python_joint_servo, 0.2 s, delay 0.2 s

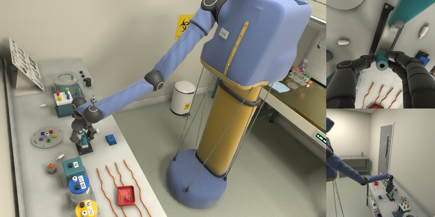R joints 43 -3 -14 49 83 -98 100, 927 -198 76, -1 0 -100, -99 -17 1, 25, tips 0 -24 176, 15 24 177, -15 23 177. Torso joints 927. Base. Camera 1231 767 1137, -52 -58 -62, -81 57 14
arm.servo_j([0.744, -0.050, -0.250, 0.848, 1.440, -1.703, 1.749])
arm.gripper.move(0.025)
arm.move_thumb(0.000, -0.024, 0.176)
arm.move_index(0.015, 0.024, 0.177)
arm.move_middle(-0.015, 0.023, 0.177)
torso.move(0.927)
base.move(0.000, 0.000, 0.000)

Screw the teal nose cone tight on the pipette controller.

arm.servo_j([0.768, -0.066, -0.217, 0.800, 1.500, -1.679, 2.055])
arm.gripper.move(0.010)
arm.move_thumb(0.000, -0.004, 0.168)
arm.move_index(0.015, 0.008, 0.173)
arm.move_middle(-0.015, 0.008, 0.172)
